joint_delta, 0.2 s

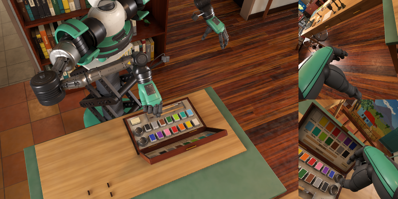R joints 121 63 -100 126 69 -93 89, 468 -230 206, -1 0 -100, 87 -49 -1, 26, tips 15 18 124, 15 76 126, 6 44 73, -10 40 64, -22 40 57. L joints 82 94 -71 128 70 -62 40, 448 342 148, 1 0 -100, -100 -1 -1, 96, tips 15 12 123, 21 -106 124, 4 -106 125, -13 -107 122, -28 -104 102. Torso joints 242. Base. Camera 813 -750 1075, -35 50 -79, 81 58 0

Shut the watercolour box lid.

R493464490383498571394501t500500500m500500500r500500502l500500502 B500500500
